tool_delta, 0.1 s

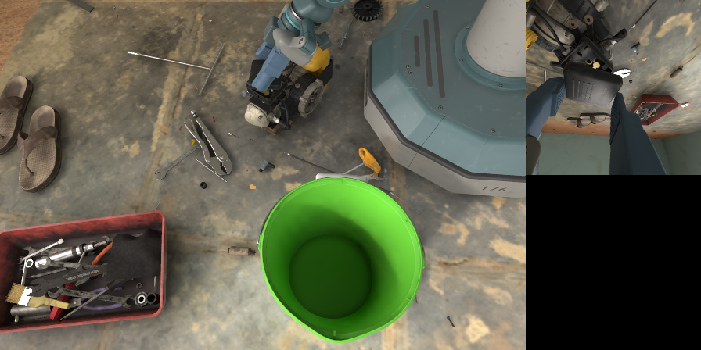R -71 586 479, -54 83 -13, -2 -17 -98, 71. Camera 819, -10 91 41, 99 11 0

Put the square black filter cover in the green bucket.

R500543478497507501490
